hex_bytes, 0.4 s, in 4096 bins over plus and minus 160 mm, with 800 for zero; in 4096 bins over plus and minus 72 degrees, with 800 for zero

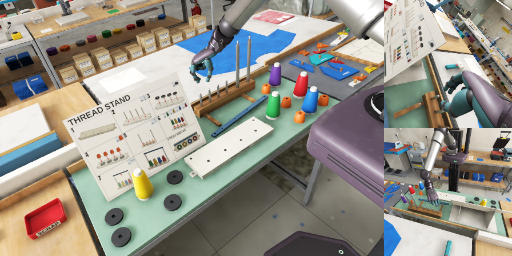R -13 506 907, 0 100 -1, -98 0 22, 23, tips 15 28 124, 23 66 126, 6 66 125, -10 40 66, -21 39 60. Base. Camera 690, -7 64 76, 99 11 0

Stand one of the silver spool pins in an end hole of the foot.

8028A79958077F97DEC13800800800800800800800800800800800800800800800800800800
